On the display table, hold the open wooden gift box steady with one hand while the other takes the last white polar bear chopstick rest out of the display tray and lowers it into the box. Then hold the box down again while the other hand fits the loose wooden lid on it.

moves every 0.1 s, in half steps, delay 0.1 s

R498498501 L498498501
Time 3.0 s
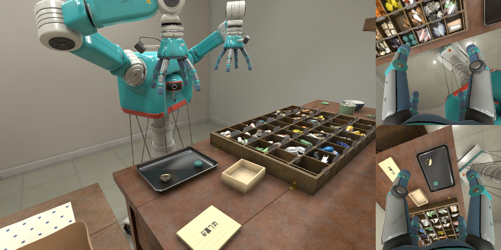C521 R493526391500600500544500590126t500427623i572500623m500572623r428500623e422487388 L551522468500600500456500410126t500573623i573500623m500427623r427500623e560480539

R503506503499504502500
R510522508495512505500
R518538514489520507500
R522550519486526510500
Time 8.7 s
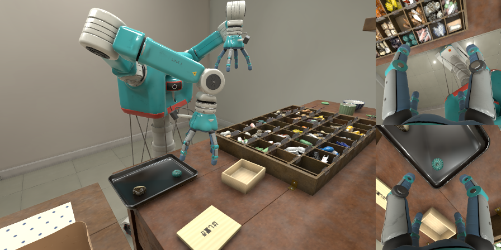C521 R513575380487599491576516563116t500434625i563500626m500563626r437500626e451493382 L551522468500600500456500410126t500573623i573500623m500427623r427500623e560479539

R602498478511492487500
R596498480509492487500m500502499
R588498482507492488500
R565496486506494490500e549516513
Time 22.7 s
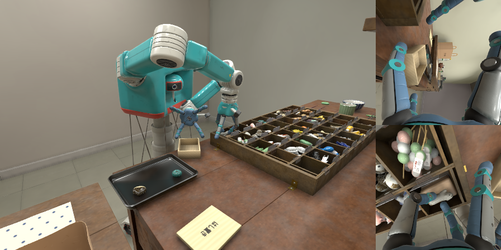C521 R542581438497600503416496554015t500486623i590500614m500514623r403500608e490501395 L502576439499503400571429497126t500598605i578500621m500422621r400500605e555532521

R498504501496462499500 L497506466e489528499
R498504501493462498500 L498504469e495530505
R498504501491462498500 L500502484e497522505
R498504499491462498500t500499501
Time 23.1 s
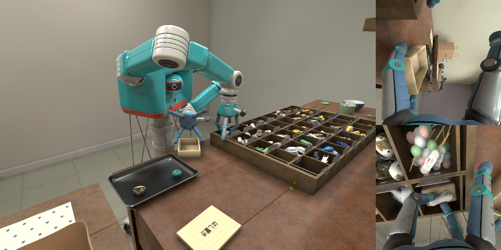C521 R542582437498600499404498529015t500486623i590500614m500515623r403500608e492501396 L501578432499503400571429497126t500598605i578500621m500422621r400500605e553539522

R498504499494462500500
R499506498494462500500i505500496
R499506498494462500500i504500496e505500505
R498504499496462499500t500499501i504500497
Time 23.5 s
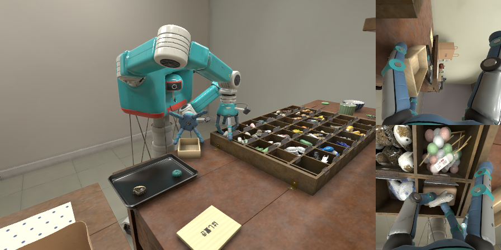C521 R542583437500600493400500502016t500486623i590500614m500516623r403500608e493501397 L501578431499503400571429497126t500598605i578500621m500422621r400500605e553540522

R498504499498462499500i504500496m500499500
R499506498498468499500
R498506499498480501500
Ri503500497 L500498500
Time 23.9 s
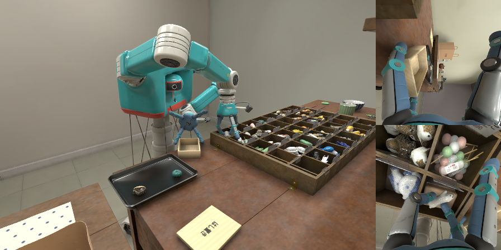C521 R543583436503599490403501476017t500485623i594500610m500515623r403500608e492501397 L501578431499503400571429497126t500598605i578500621m500422621r400500605e553540522

Ri503500497
hold
Rm500498500
hold
R498500499502510501500
R498494499504522501500t500499500
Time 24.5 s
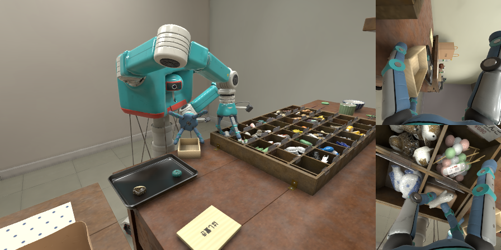C521 R543583436503599490404500472016t500485623i593500611m500515623r403500608e492501397 L501578431499503400571429497126t500598605i578500621m500422621r400500605e553540522

R500486500504530501500e496490499
R501478502504534501500e496486501
R505472509506534500500t500501500m500500499e499488502
R507468517508534500500t500501500m500501500e502488506
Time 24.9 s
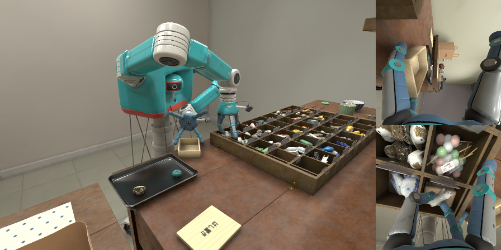C521 R543580436501600493400500491016t500484623i593500611m500514623r403500608e492499397 L501578431499503400571429497126t500598605i578500621m500422621r400500605e553540522

R511466524508530500500
R513466525508524500500
R509476518506516500500
R503488510
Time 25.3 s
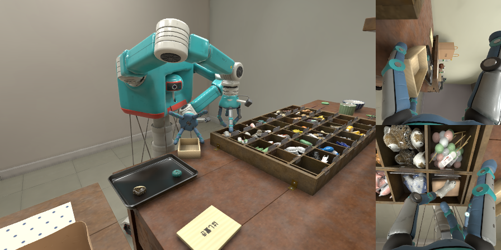C521 R545574441500600499401500513016t500485623i593500611m500514623r403500608e492497398 L501578431499503400571429497126t500598605i578500621m500422621r400500605e553540522

hold
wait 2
Rt500496501m500504501
Rt500481505m500519505
Rt500464505m500540505
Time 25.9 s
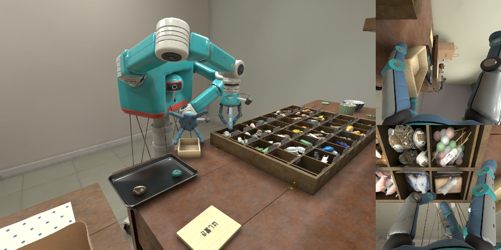C521 R545573442500600500401500516017t500485624i593500611m500515623r403500608e492496398 L501578431499503400571429497126t500598605i578500621m500422621r400500605e553540522

Rt500453500m500551500
Rt500459495m500543495
Rt500474494m500527494
hold
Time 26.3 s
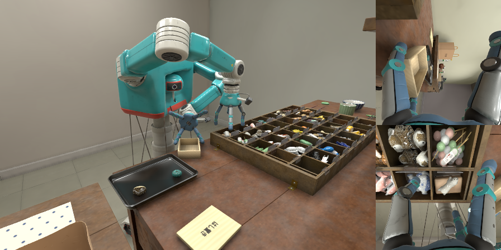C521 R545573442500600500401500516107t500439627i593500611m500560627r403500608e492496398 L501578431499503400571429497126t500598605i578500621m500422621r400500605e553540522

hold
Rt500498500
Rt500499500
Rt500501500m500499500 Lr499500499
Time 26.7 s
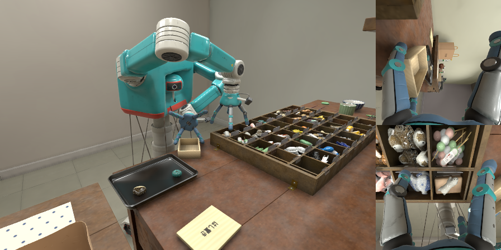C521 R545573442500600500401500516126t500427623i593500611m500573623r403500608e492496398 L501578431499503400571429497126t500598605i578500621m500422621r400500605e553540522

Rt500512500m500491500 L498500501r498500498
Rt500512500m500488500 L498504501
Rt500511500m500489500 L498504501
Rt500508499m500490499 Lr499500498
Rt500506500m500490500 Lr499500499
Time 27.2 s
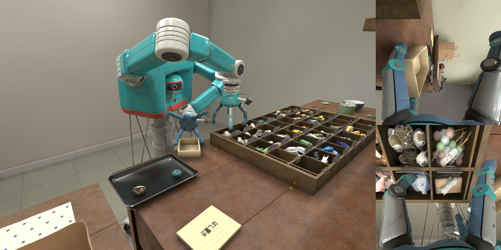C521 R545573442500600500401500516109t500439623i593500611m500562624r403500608e492496398 L501579431499503400571429497126t500598605i578500621m500422621r399500604e553540522

Rt500505500m500489500
Rt500505500m500488500 Lr498500498
Rt500506500m500489499
Rt500507500m500489496
